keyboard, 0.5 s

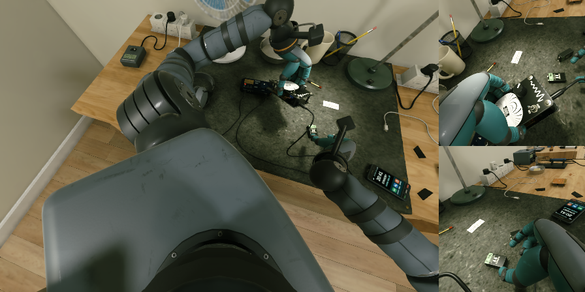R 329 426 195, 3 71 71, 100 0 -4, 25, tips 15 20 125, 15 75 126, 7 44 75, -10 40 66, -22 39 59. L 225 380 341, 0 94 -34, -92 -14 -38, 41, tips 15 -14 124, 21 -74 125, 4 -66 124, -12 -70 121, -27 -81 109. Camera 483, 0 93 36, 100 0 0

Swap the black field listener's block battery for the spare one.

R> f7 w5 x1 L> x15
